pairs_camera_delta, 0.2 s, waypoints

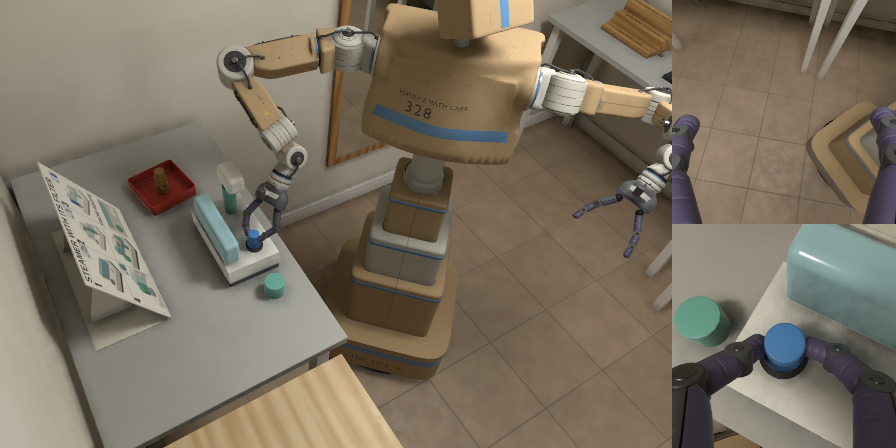R -217 28 1529, -43 89 19, -83 -46 30, 23, tips 0 -20 145, 0 20 146. L 662 22 1419, -59 76 26, -67 -65 36, 126, tips 0 75 146, 0 -74 147. Base. Camera 1320, 7 -64 -76

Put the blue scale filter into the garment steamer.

R: position x=+0 y=+4 z=+5 rotation rx=+0.0 ry=+0.0 rz=-0.1 grip=-15 thumb thumb_x=+0 thumb_y=+24 thumb_z=-11 index index_x=+0 index_y=-37 index_z=-20 | L: position x=+0 y=+0 z=+0 | base forward=+0 left=+0 turn_left=+0.0
